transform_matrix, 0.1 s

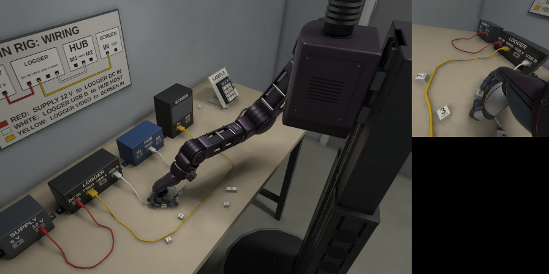R 403 211 0, -16 37 -92, 91 41 0, 16, tips 14 19 90, 14 59 92, 5 36 62, -8 34 55, -18 33 50. Base. Camera 74 677 730, 29 -72 -63, -92 -38 0
matrix: -0.372 0.914 -0.164 0.403 0.837 0.406 0.366 0.211 0.401 -0.001 -0.916 0.000; gripper: 0.016; thumb: 0.014 0.019 0.090; index: 0.014 0.059 0.092; middle: 0.005 0.036 0.062; ring: -0.008 0.034 0.055; little: -0.018 0.033 0.050
base: 0.000 0.000 0.000

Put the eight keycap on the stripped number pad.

matrix: -0.371 0.914 -0.164 0.403 0.837 0.406 0.366 0.210 0.401 -0.001 -0.916 -0.001
base: 0.000 0.000 -0.001
